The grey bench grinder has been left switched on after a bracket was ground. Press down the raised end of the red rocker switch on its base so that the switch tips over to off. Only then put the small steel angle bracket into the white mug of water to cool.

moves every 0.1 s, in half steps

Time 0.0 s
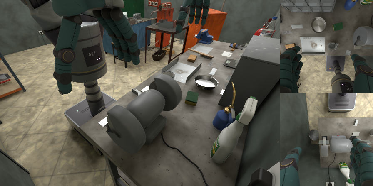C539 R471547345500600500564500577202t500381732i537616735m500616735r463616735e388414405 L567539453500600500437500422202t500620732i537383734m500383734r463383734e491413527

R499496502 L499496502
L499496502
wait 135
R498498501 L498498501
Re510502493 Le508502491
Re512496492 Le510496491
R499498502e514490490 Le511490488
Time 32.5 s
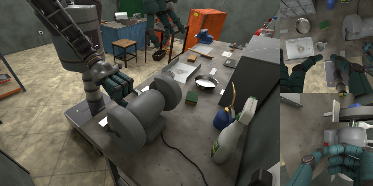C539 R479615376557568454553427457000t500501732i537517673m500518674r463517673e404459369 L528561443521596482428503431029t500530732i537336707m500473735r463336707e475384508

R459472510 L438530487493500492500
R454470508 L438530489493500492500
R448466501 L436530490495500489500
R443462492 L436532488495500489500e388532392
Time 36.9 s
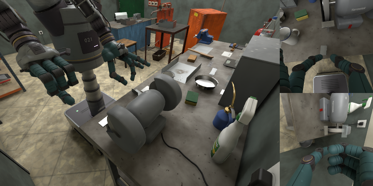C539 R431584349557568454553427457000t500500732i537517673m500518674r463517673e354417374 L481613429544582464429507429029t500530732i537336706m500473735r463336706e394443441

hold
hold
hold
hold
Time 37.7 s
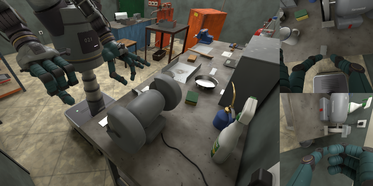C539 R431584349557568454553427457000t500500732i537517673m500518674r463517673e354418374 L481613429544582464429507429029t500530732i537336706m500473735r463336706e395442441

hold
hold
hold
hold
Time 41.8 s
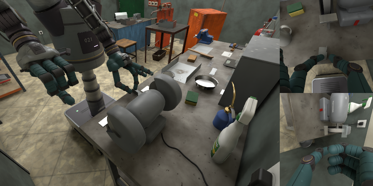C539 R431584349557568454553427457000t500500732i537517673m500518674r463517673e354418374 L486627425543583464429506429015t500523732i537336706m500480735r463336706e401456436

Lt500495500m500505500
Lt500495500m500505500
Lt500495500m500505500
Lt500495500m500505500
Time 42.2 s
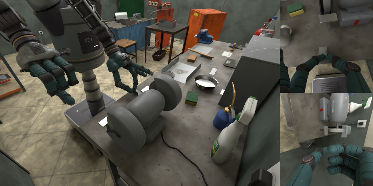C539 R431584349557568454553427457000t500500732i537517673m500518674r463517673e354418374 L486627425543583464429506429004t500518732i537336706m500486735r463336706e401456436

Lt500495500m500505500
Lt500495500m500505500
Lt500499500m500503499
Lt500495497i500506505m500510495r500506505
Lt500490495i500510508m500517491r500510508
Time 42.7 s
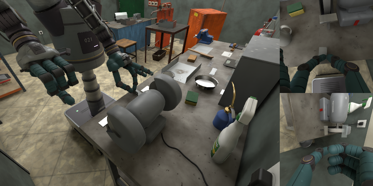C539 R431584349557568454553427457000t500500732i537517673m500518674r463517673e354418374 L486627425543583464429506429000t500515732i537337708m500489735r463337708e401456436

Lt500488494i500510508m500519490r500510508
Lt500488494i500510508m500519491r500510508
L499486502t500488495i500510507r500510507
L499472502i500511507r500511507
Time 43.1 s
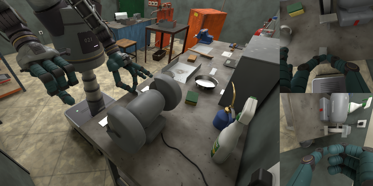C539 R431584349557568454553427457000t500500732i537517673m500518674r463517673e354418374 L486626425543583464429506429000t500514731i537351718m500490734r463351718e401455437

L501458504502502499500i500511507r500511507e505460509
L506448507505504503500i500511507r500511507e514442512
L517444507512508507500i500511506r500511506e556418519
L528444510521514513500i500511506r500511506e604394527
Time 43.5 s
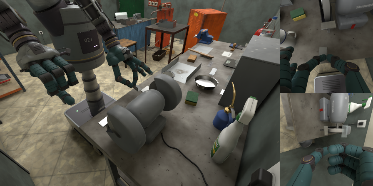C539 R431584349557568454553427457000t500500732i537517673m500518674r463517673e354418374 L487617425541585466427508432000t500514731i537365727m500490734r463365727e406443439

L538448514526518515500i500510505r500510505e635388539
L542452514528520517500
L540456515530520516500
L538456516528520517500
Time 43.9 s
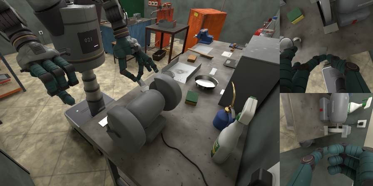C539 R431584349557568454553427457000t500500732i537517673m500518674r463517673e354418374 L495607428527594479417512445000t500514731i537374732m500490734r463374732e433421449

L538456514526520517500
L539458511526518515500
L540458509526518515500e661474596
L538456509526518517500i500502500r500502500e641494587
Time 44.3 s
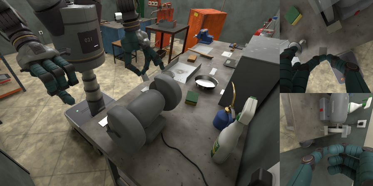C539 R431584349557568454553427457000t500500732i537517673m500518674r463517673e354418374 L502599431517598496409514460000t500514731i537374732m500490734r463374732e465409467

R499496502 L539458511527520519500e623510574
L544464514527520519500e603526557
L549472517526518517500e589542538
L554482519526518517500e577556519
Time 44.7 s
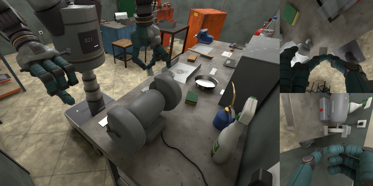C539 R431584349557568454553427457000t500500732i537517673m500518674r463517673e354417374 L511592434506599514403509476000t500514731i537376732m500490734r463376732e485412479

L559492522526520517500
L563498523526520517500
L563500523527520515500
L563500523527520515500
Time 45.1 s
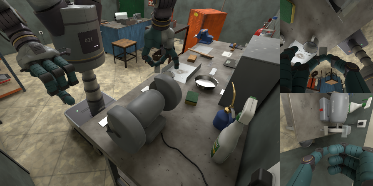C539 R431584349557568454553427457000t500500732i537517673m500518674r463517673e354418374 L525590439498594533400500492000t500514731i537376732m500490734r463376732e496425479

L561500523527520515500
L561500523527520513500
L556500521526518511500
L549500518524516510500
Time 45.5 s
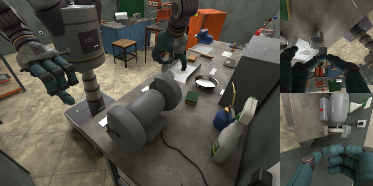C539 R431584349557568454553427457000t500500732i537517673m500518674r463517673e354417374 L538590444493585551401489505000t500514731i537376732m500490734r463376732e501443474

L536500516519514507500
L518500511
hold
L497498503
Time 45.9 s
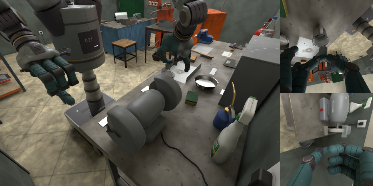C539 R431584349557568454553427457000t500500732i537517673m500518674r463517673e354417374 L543590446493581559402485509000t500514731i537376732m500490734r463376732e501451471

hold
hold
hold
L501500504
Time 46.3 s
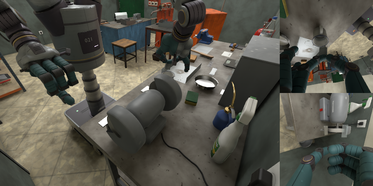C539 R431584349557568454553427457000t500500732i537517673m500518674r463517673e354417374 L543590446494581559402486510000t500514731i537376732m500490734r463376732e501451470

hold
hold
L499496504
hold
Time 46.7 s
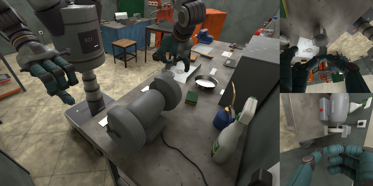C539 R431584349557568454553427457000t500500732i537517673m500518674r463517673e354417374 L543590446494581559402486510000t500514731i537376732m500490734r463376732e501451470

L501500504
L508520498499500498500
L516546491
L513560494499500498500
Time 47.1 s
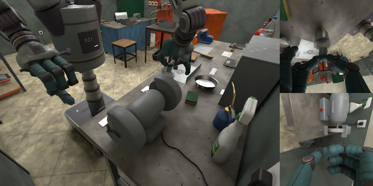C539 R431584349557568454553427457000t500500732i537517673m500518674r463517673e354417374 L545597444494581559401486509000t500514731i537376732m500490734r463376732e501457469

L506560500
L501550502
L499542502
L499532502
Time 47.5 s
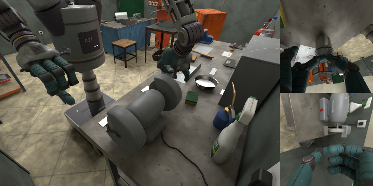C539 R431584349557568454553427457000t500500732i537517673m500518674r463517673e354417374 L545608444494580559401486509000t500514731i537376732m500490734r463376732e501468467

L499524502
L499512502
hold
hold
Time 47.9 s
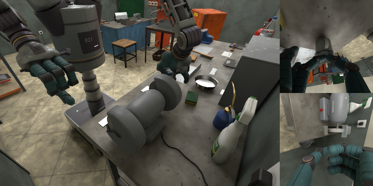C539 R431584349557568454553427457000t500500732i537517673m500518674r463517673e354417374 L545611444495581559401487510000t500514731i537376732m500490734r463376732e501470466

hold
L499496502498500501500
Lt500490496m500515494
L501496504t500496499m500506498
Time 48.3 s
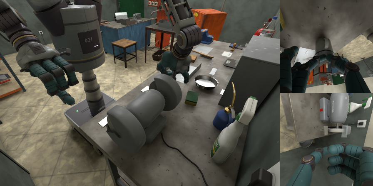C539 R431584349557568454553427457000t500500732i537517673m500518674r463517673e354417374 L545611444495581558401487510000t500514731i537376732m500490734r463376732e501470467

Lt500501500m500499500
Lt500501500
Lt500502499m500499499
Lt500502499m500499499
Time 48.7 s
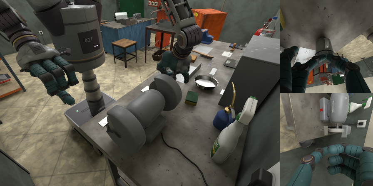C539 R431584349557568454553427457000t500500732i537517673m500518674r463517673e354417374 L545611444495581558401487510001t500516731i537376732m500487734r463376732e501470467

Lt500505500i500493497m500494500r500493497
Lt500507500i500480490m500492500r500480490
Lt500505501i500478488r500478488
Li500474484m500497500r500478487
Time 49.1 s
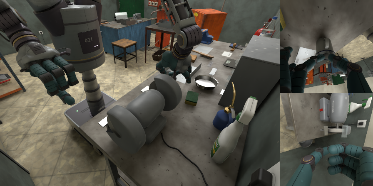C539 R431584349557568454553427457000t500500732i537517673m500518674r463517673e354417374 L545611444495581558401487510014t500522731i537356721m500480734r463356722e501470467

Li500479485r500482487
Li500486489r500485488
Lr500490492
Li500494494r500494495
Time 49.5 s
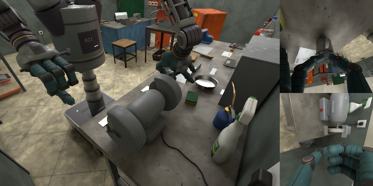C539 R431584349557568454553427457000t500500732i537517673m500518674r463517673e354417374 L545611444495581558401487510015t500523732i537341711m500480734r463337708e501470467

Li500494494
Li500494494
hold
hold
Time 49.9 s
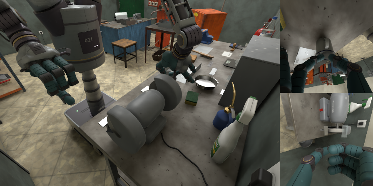C539 R431584349557568454553427457000t500500732i537517673m500518674r463517673e354417374 L545611444495581558401487510015t500523732i537341711m500480734r463336707e501470467

L499496502
hold
hold
hold
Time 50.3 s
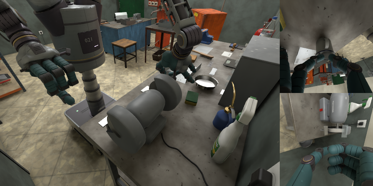C539 R431584349557568454553427457000t500500732i537517673m500518674r463517673e354417374 L545611444495581558401487510015t500523732i537341711m500480734r463336707e501469467

L499478504t500506500m500494501
L497460505t500511500m500489501
L497442503t500516500m500484500e505466511
L493436506t500518500m500483500e504460513
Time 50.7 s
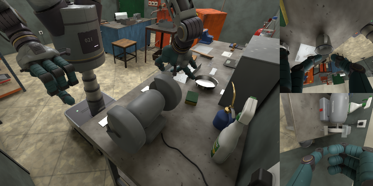C539 R431584349557568454553427457000t500500732i537517673m500518674r463517673e354417374 L545602444495582558401487510040t500535732i537341711m500467735r463336707e501463468

L487428512t500518500m500482500
L479424515t500518500m500482500
L474422516t500519500m500482500
L470424517t500517500m500485500
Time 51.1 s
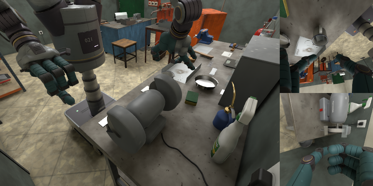C539 R431584349557568454553427457000t500500732i537517673m500518674r463517673e354418374 L540587447496582557401488511085t500557732i537341711m500444735r463336707e500446472

L470432517
L473440514
L479448513
L483458512
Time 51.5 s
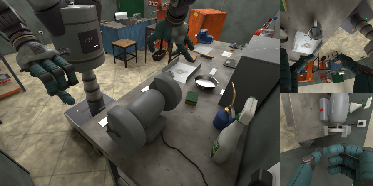C539 R431584349557568454553427457000t500500732i537517673m500518674r463517673e354418374 L535575449496582557401488511099t500565732i537341711m500438735r463336707e497433475

L490474507
L495490506
L499498504
hold
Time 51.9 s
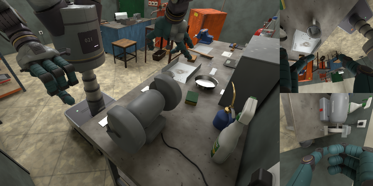C539 R431584349557568454553427457000t500500732i537517673m500518674r463517673e354418374 L534573449495581558401487510099t500565732i537341711m500438735r463336707e497431476

hold
hold
hold
hold
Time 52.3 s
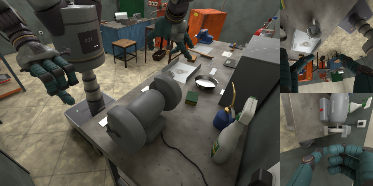C539 R431584349557568454553427457000t500500732i537517673m500518674r463517673e354417374 L534573450495581558401487510099t500565732i537341711m500438735r463336707e497431476

hold
hold
hold
hold
